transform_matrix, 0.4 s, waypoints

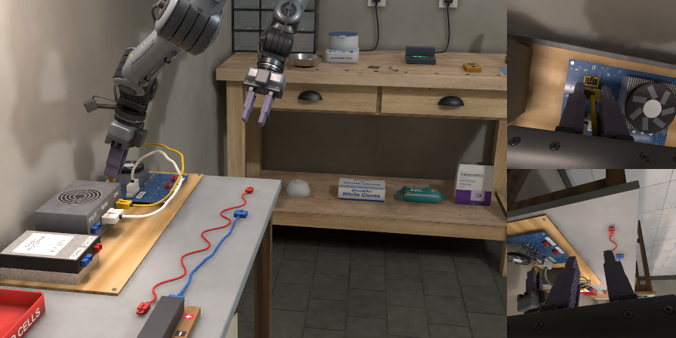R 237 -211 144, 16 57 -81, -99 5 -15, 33. L 502 34 68, 33 3 -94, 9 -100 0, 20. Base. Camera -165 1339 562, 24 -92 -33, -97 -25 0
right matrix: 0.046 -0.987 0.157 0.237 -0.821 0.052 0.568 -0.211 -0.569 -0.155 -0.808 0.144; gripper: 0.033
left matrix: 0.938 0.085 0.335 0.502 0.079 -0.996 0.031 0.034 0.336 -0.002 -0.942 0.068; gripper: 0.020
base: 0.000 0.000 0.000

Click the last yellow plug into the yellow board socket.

right matrix: 0.045 -0.987 0.157 0.237 -0.821 0.053 0.568 -0.211 -0.569 -0.155 -0.808 0.144
left matrix: 0.939 0.085 0.334 0.508 0.079 -0.996 0.031 0.034 0.336 -0.003 -0.942 0.064; gripper: 0.000
